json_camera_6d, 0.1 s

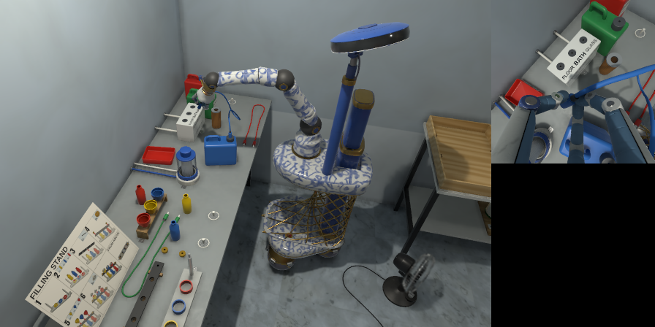R -230 -309 1988, -32 30 90, 94 26 24, 9, tips 0 -16 146, 7 8 143, -2 10 141. Base. Camera 1415, 3 -73 -68
{"arm": {"position": [-0.230, -0.309, 1.988], "rotation": [0.157, -0.918, 0.365, 0.935, 0.257, 0.244], "gripper": 0.009, "thumb": [0.000, -0.016, 0.146], "index": [0.007, 0.008, 0.143], "middle": [-0.002, 0.010, 0.141]}, "base": [0.000, 0.000, 0.000]}

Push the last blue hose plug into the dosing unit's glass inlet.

{"arm": {"position": [-0.233, -0.342, 2.016], "rotation": [0.023, -0.984, 0.175, 0.928, 0.086, 0.362], "gripper": 0.043, "thumb": [0.000, 0.023, 0.115], "index": [-0.029, -0.016, 0.101], "middle": [0.028, -0.016, 0.102]}, "base": [0.000, 0.000, 0.000]}
